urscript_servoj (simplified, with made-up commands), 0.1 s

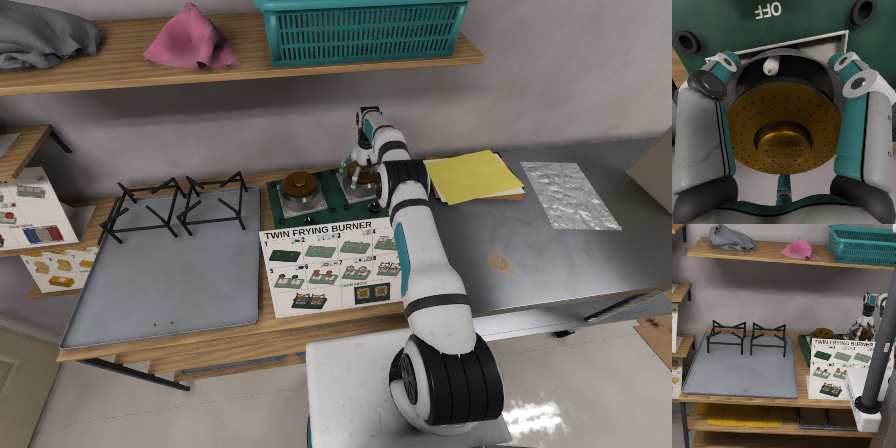R joints 3 78 32 0 70 -39, 809 -41 108, 0 0 -100, 81 59 0, 151, tips 0 -83 147, 79 -24 147, 48 68 147, -49 68 147, -79 -24 147. Torso joints 839. Base. Camera 17 177 896, 59 -8 -81, -14 -99 0
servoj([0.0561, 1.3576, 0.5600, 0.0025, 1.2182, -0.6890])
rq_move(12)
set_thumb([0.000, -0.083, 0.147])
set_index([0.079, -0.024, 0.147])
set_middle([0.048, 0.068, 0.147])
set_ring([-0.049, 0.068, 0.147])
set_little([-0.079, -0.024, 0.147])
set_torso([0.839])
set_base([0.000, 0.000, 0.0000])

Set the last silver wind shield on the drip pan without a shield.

servoj([0.0572, 1.3590, 0.5592, 0.0057, 1.2157, -0.6905])
rq_move(36)
set_thumb([-0.002, -0.074, 0.149])
set_index([0.062, -0.019, 0.150])
set_middle([0.038, 0.053, 0.150])
set_ring([-0.041, 0.057, 0.150])
set_little([-0.062, -0.017, 0.150])
